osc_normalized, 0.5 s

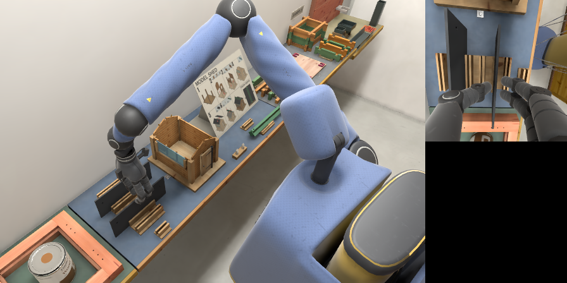R 523 274 135, -5 -1 -100, -98 -18 6, 17, tips 0 -20 176, 15 19 178, -15 19 178. Base. Camera -148 535 1066, 53 -47 -70, -65 -76 2

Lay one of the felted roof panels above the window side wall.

[0.003, 0.000, -0.152, 0.000, 0.000, 0.000, 0.97, 0.000, 0.045, 0.000, 0.000, -0.055, 0.001, 0.000, -0.046, 0.001, 0.000, 0.000, 0.000]
